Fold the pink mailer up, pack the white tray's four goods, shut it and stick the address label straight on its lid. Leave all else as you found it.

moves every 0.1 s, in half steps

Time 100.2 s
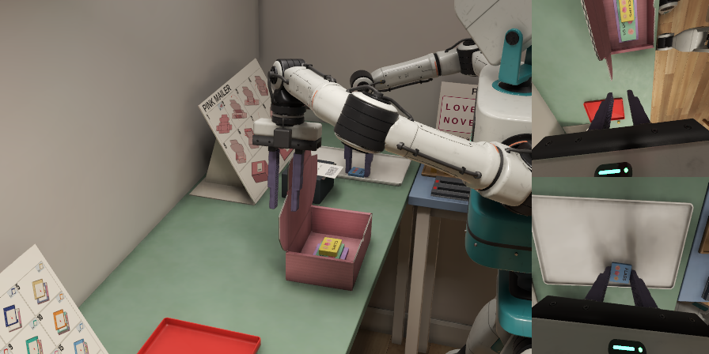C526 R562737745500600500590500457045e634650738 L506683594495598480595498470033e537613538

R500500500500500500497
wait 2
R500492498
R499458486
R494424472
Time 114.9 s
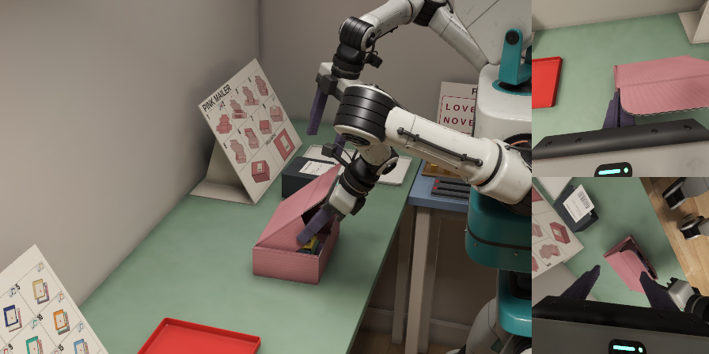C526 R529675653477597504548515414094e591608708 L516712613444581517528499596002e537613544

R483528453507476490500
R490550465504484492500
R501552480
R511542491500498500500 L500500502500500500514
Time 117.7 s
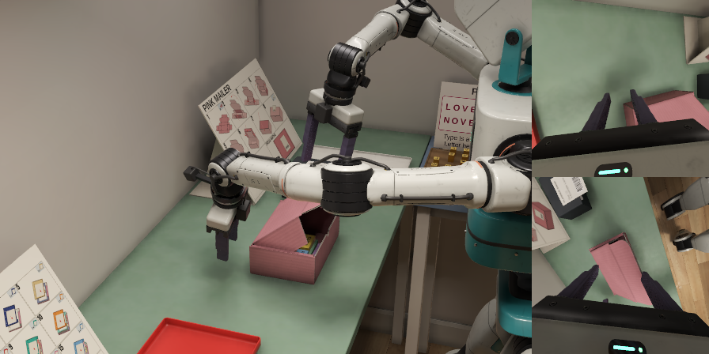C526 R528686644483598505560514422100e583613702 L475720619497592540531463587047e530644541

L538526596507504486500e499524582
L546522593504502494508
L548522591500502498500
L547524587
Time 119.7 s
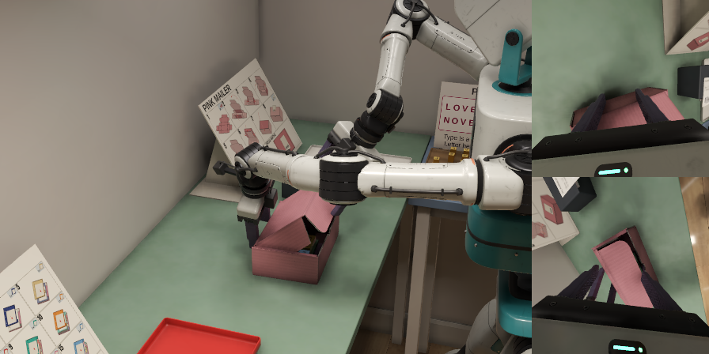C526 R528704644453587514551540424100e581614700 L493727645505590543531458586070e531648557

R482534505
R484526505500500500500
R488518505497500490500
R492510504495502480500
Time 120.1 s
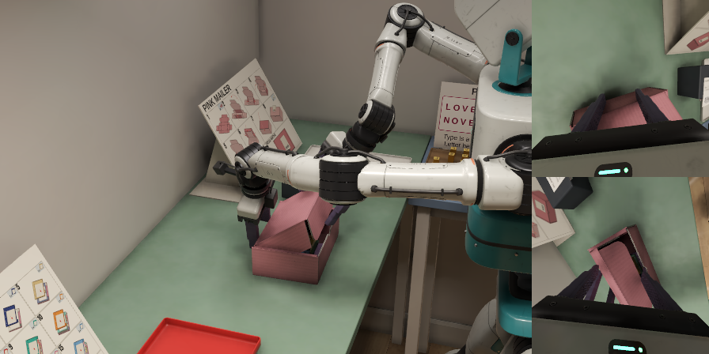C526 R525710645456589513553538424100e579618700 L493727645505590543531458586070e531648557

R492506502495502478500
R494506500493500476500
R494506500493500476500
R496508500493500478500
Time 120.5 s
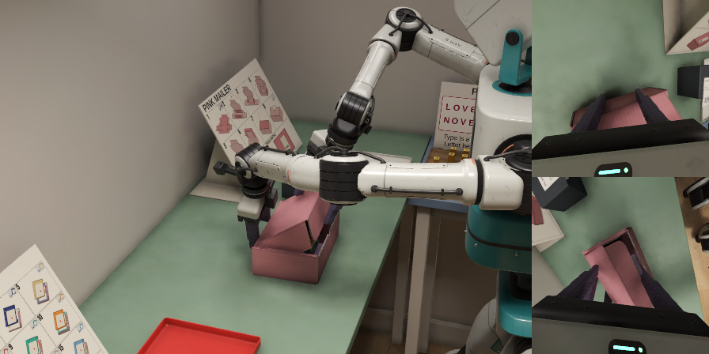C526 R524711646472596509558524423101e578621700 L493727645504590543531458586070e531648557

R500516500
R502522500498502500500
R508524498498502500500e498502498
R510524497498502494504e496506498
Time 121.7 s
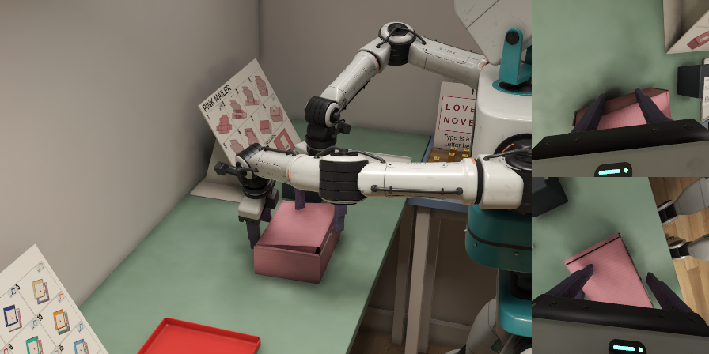C526 R527719646500600501562501421125e575629699 L494728646505590542531458586070e531647557

R508512500496500492500
R506512500
R504510498498500494500
hold
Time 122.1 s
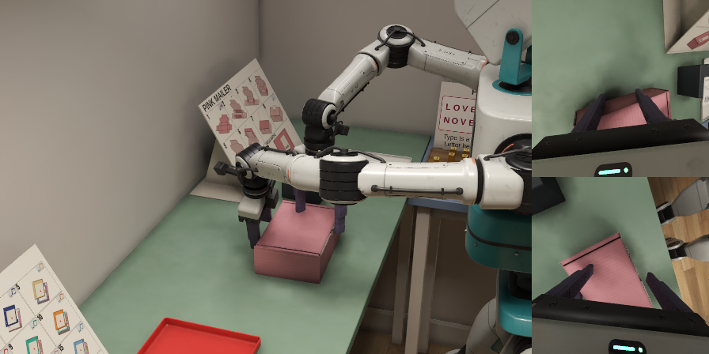C526 R528720646503600500562498421125e574631699 L494728645505590542531458586070e531647557

hold
hold
R504504500 L483470479
R504496500 L467440456500500500495
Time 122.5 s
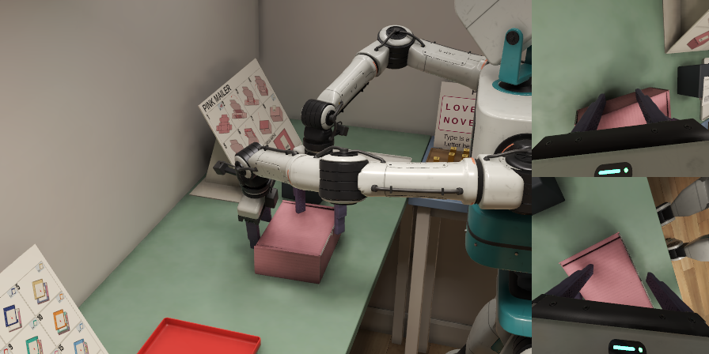C526 R528720646503600500562498421125e574631699 L492725644505590542531458586070e531646555

R504462508 L472432434494500500500
R503426522498500500497 L491442420486500501484
R503428542501494510500 L499446414476498501500e504442464
R500454560503488520486 L505452414468498502490e509436479
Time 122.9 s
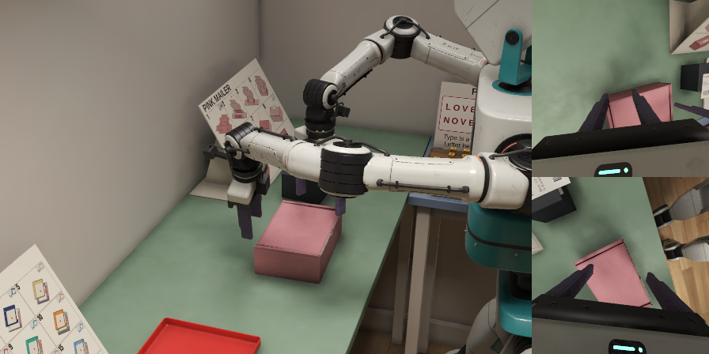C526 R528709651500600500563499423122e579625704 L488712627503594533530467589054e531636545

R496472568504484526500 L524452428466500502500e511438487
R496478568504480528489 L547456449466500502490e514436499
R502482566506480530500 L567468486466500502500
R508484566506480530489 L575482518468500502500
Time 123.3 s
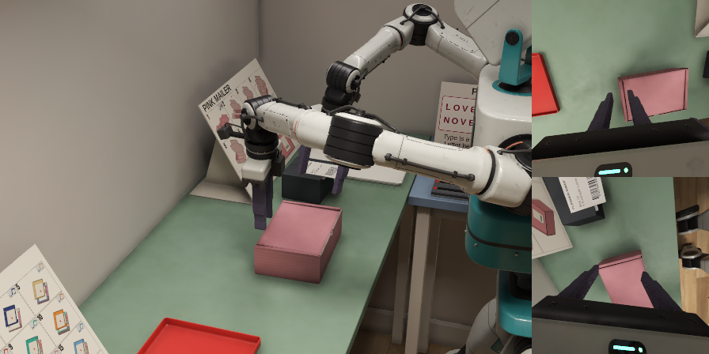C526 R528703666479598502572517432100e593622718 L498702616501600509530491595034e533623546

R518488563506480530500e586502561 L549494519480500501500
R528490558504482530489 L516500507492500500500
R537492546504482530500 L502502500
R545496541506480530489
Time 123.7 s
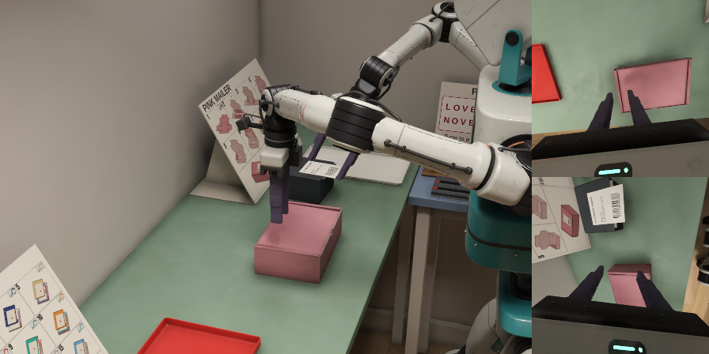C526 R534701679456590500575537444078e615626732 L504702618500600500530500595034e534620552

R550498537506480530500
R552500533504482528489
R550506535504482528500
R544512539504480530490
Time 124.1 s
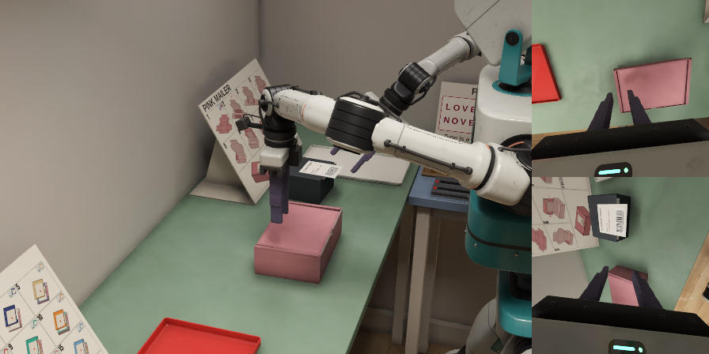C526 R546701686437578496571556457056e644639739 L504702619500600500530500595034e534620552

R535518544504480530500
R527522548506482530500
R517528551506482530500
R507534554504482528500
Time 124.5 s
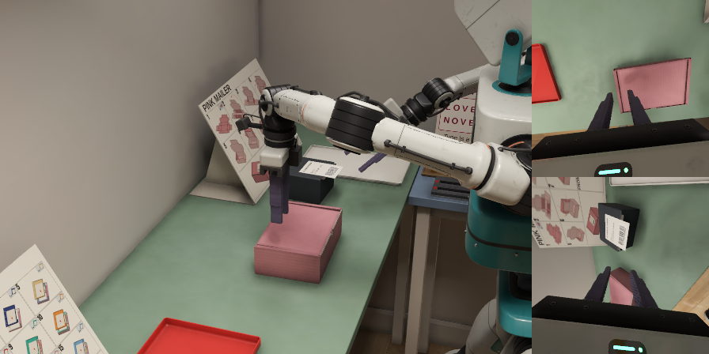C526 R552706697422561488562573470046e674652731 L504702619500600500530500595034e534620552

R501536554503484524500
R501536554503488518500
R500526540503494512500
R497510518502498506500
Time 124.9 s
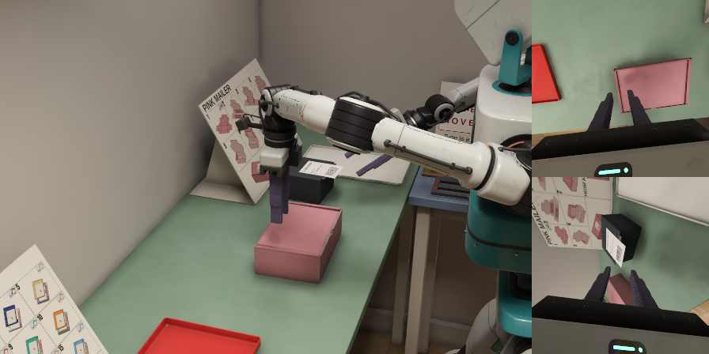C526 R553713707415550482553582477046e677647730 L504702619500600500530500595034e534620552

hold
hold
R498502502
R483512511
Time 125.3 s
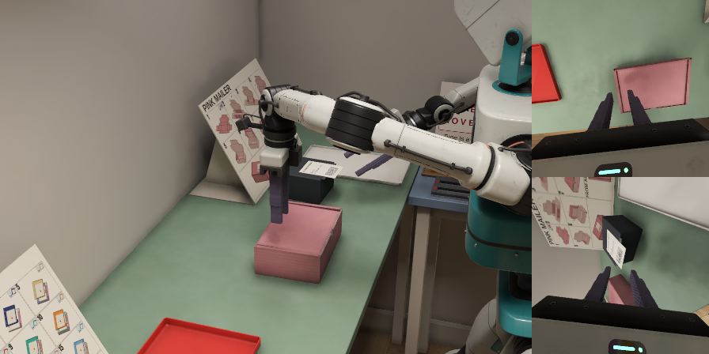C526 R552713708415549482552582478046e676647730 L504702619500600500530500595034e534620552

R465522520
R463518520
R471508514
R477500511
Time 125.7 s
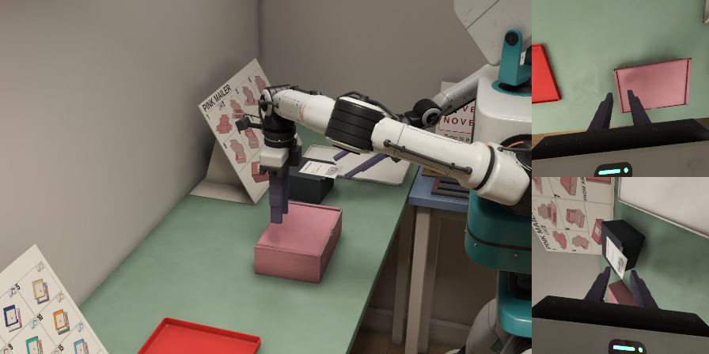C526 R545717712415550482553582478046e668648734 L504702619500600500530500595034e534620552

R477500511
hold
R496500504
hold
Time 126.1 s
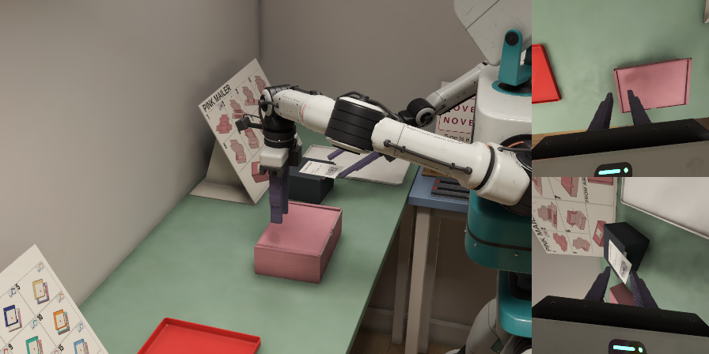C526 R542717713415550482553582477046e665648735 L504702619500600500530500595034e534620552

R500498500500500500460
R500500500500500500460
R500500500500500500460
hold
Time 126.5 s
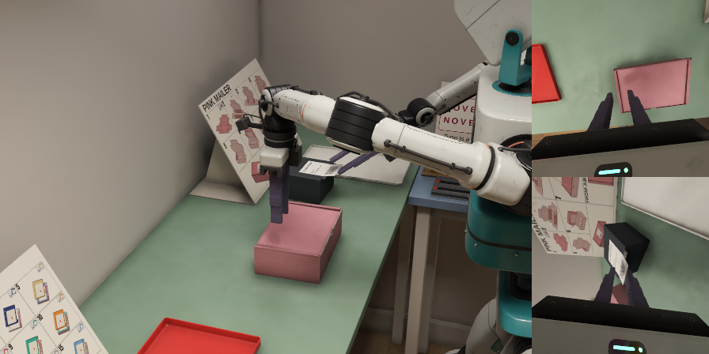C526 R542717713415550482553582477014e665648735 L504702619500600500530500595034e534620552

R500500500500500500475
hold
R500486498
R498460498e512484497 Le500500498
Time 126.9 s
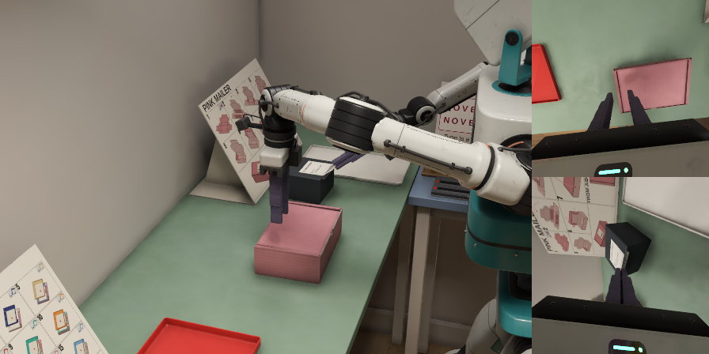C526 R542715713415550482553582477001e665648735 L504702619500600500530500595034e534620552

R498440496
R491444485500498500500
R470452468500498500500
R455464453500498500500
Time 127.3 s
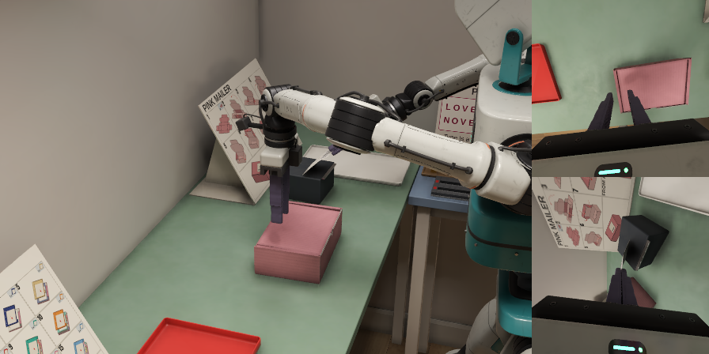C526 R537703708415550481553582478000e666646735 L504702619500600500530500595034e534620551

R442478441500496500500
R436490432
R434498428500498502500
R435498426500496502500
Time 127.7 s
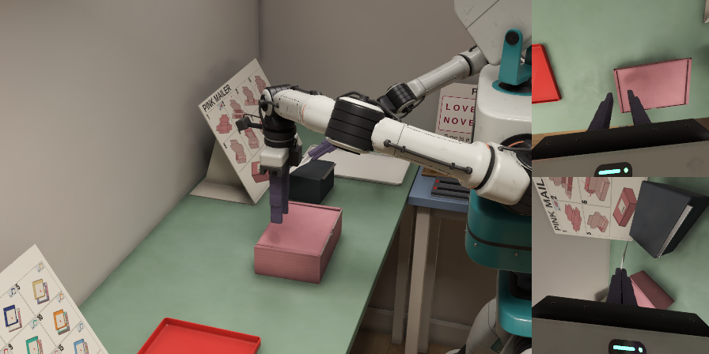C526 R523701693416550479553582480000e648647738 L504702619500600500530500595034e534620552

R445498421
R459498412500496500500
R478500405
R494502402500496500500
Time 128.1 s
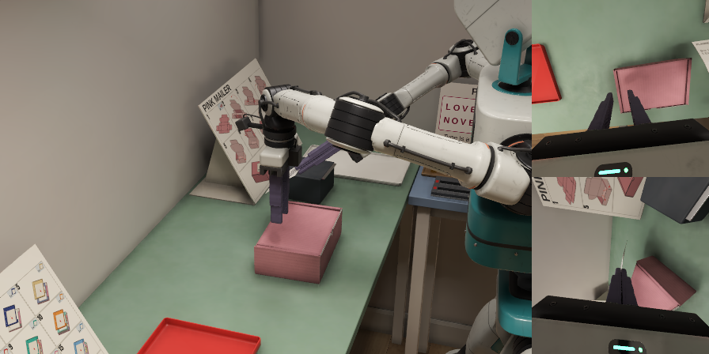C526 R515701673417550477554582481000e629651738 L504702619500600500530500595034e534620552

R502502402
R506502401498496500500
R506504401498496500500
R507504409500496500500e430522468
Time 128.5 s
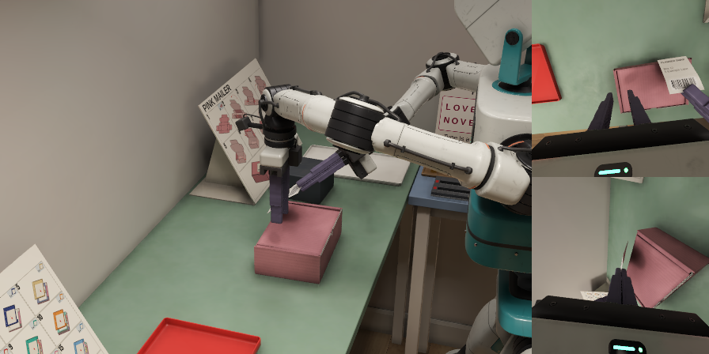C526 R516702651417550474555582482000e614658733 L504702619500600500530500595034e534620552

R505502444e457514479
R501500482e486504493
hold
hold
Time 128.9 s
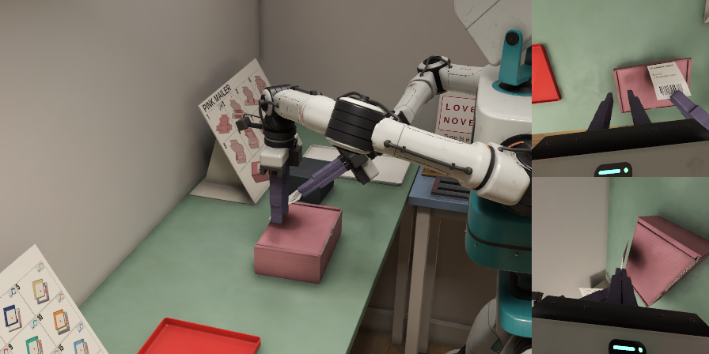C526 R516702647417550473555582483000e608660730 L504702619500600500530500595034e534620552

hold
hold
R510508495e516544497 L502504528
R519518491500498500500e535592488 L503508558
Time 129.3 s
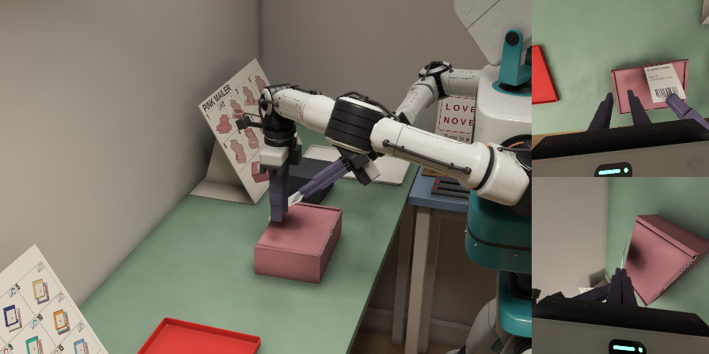C526 R518703646418550473555582483000e609663730 L504702623500600500530500595034e534621554

R522522493e549614477 L506510572
R520520493e556620463 L506508574
R518522493e563624446 L506510574
R516526495e574630423 L505510580
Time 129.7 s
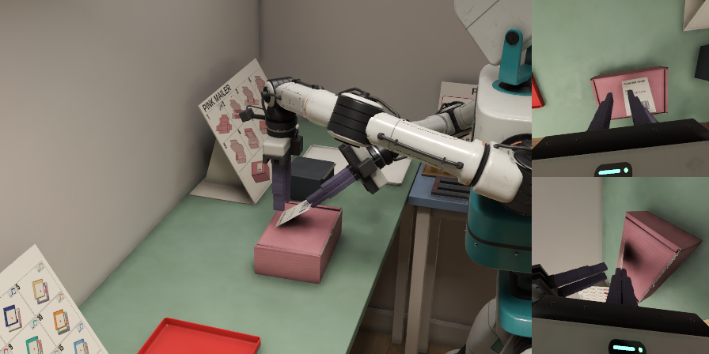C526 R522708644418550472555582484000e621689722 L506704639500600499530500595034e537625570

R516528497e582632397 L505510584
R514528499e579610387 L504508562
R510528501e566580396 L502504526502498502500
R506524502e547550421 L500514502
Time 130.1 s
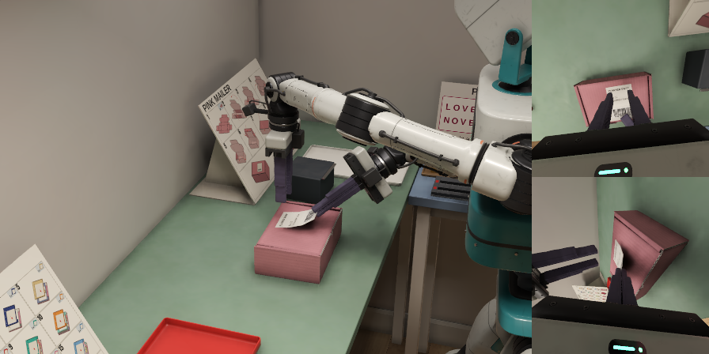C526 R525714644418550472555582483000e637712699 L507706650500600500530500595034e542631584

R504518500e529526450 L504536496
R500510500e513512475 L510552497500500500500
R500504502500502500500e504504492 L510556497
R500500500 L508548498
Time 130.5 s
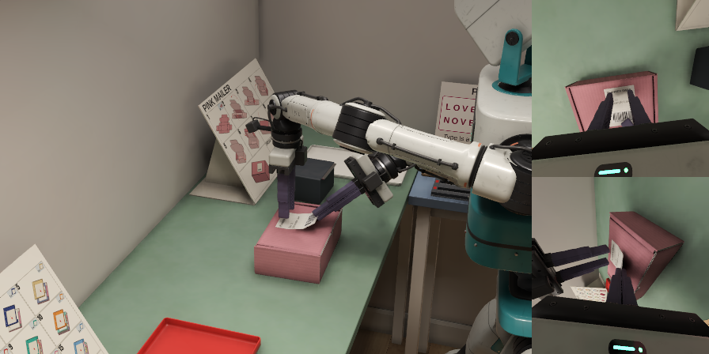C526 R525716644418550473555582483000e641716692 L509717649500600500530500596034e540634582

R500498498500500500512 L504538498
L502524498
hold
hold
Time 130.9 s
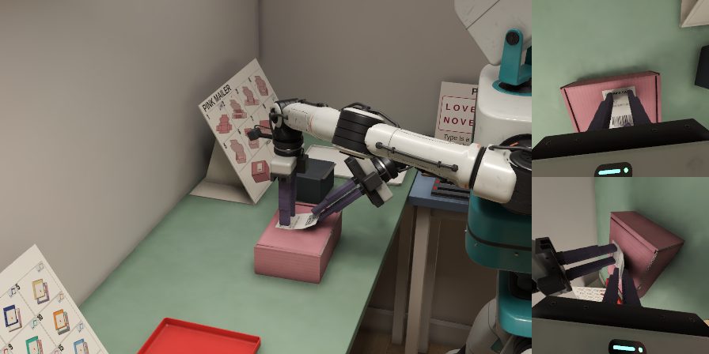C526 R525715644417550473555582483013e640716692 L509720649500600500530500596034e540637582

hold
R518498499e525510474
R544496499e558522436
R549488521e559512456 L504500498
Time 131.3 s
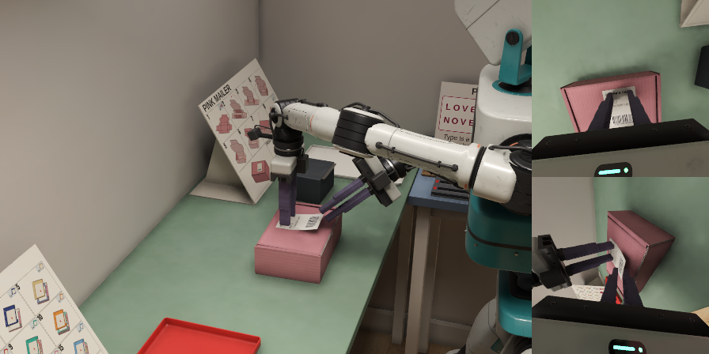C526 R531715644418550473555582483012e646718686 L509720649499600500530500596034e540637582

R533482556502502498500e535492514 L512488495
R516478571505506490500 L528484492
R508480568509512477510 L543494489
R502480560512518471500 L539508488e493484482
